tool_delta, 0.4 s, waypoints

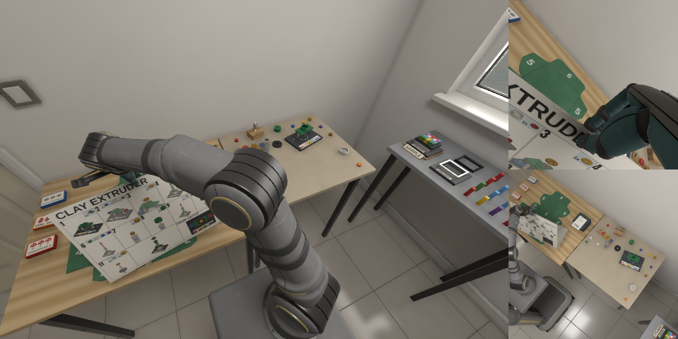R -340 466 379, 2 100 -3, -41 4 91, 0, tips 12 31 104, 17 42 105, 4 44 106. Base. Camera 751, 0 74 67, 100 0 0

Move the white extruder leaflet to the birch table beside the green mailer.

R505541521514498500500t502512495i499497499m500497499 B500500500
